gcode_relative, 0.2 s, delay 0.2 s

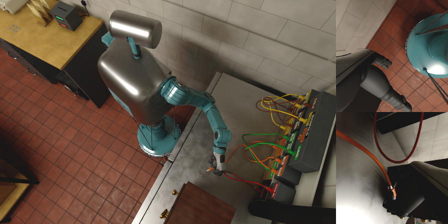R -71 -598 1140, -49 16 -86, -43 -90 8, 3, tips 18 33 106, 20 59 108, 7 45 63. L 93 230 658, -75 -4 -66, -65 -16 75, 96, tips 15 12 123, 21 -106 124, 4 -106 125. Base. Camera -298 -560 2282, 25 30 -92, 70 -71 -5

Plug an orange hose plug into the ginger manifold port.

T1 G91 G1 X-3.3 Y-14.9 Z24.0 A-6.9 B-3.5 C0.3 S0.0
T1 M100 (thumb) -0.5 -1.9 1.1
T1 M100 (index) -0.3 1.9 1.5
